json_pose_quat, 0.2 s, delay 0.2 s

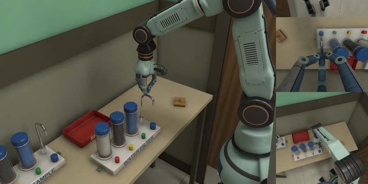R 391 -55 1043, 0 0 -100, 77 64 0, 0, tips 0 -7 148, 7 4 148, -8 5 148. Base. Camera 125 817 1619, 27 -80 -54, -95 -31 -2
{"arm": {"position": [0.391, -0.055, 1.043], "rotation": [0.002, 0.427, 0.904, -0.001], "gripper": 0.000, "thumb": [0.000, -0.007, 0.148], "index": [0.007, 0.004, 0.148], "middle": [-0.008, 0.005, 0.148]}, "base": [0.000, 0.000, 0.000]}

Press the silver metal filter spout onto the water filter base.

{"arm": {"position": [0.392, -0.056, 1.035], "thumb": [0.000, -0.001, 0.145], "index": [-0.001, -0.001, 0.144], "middle": [-0.002, 0.001, 0.144]}}
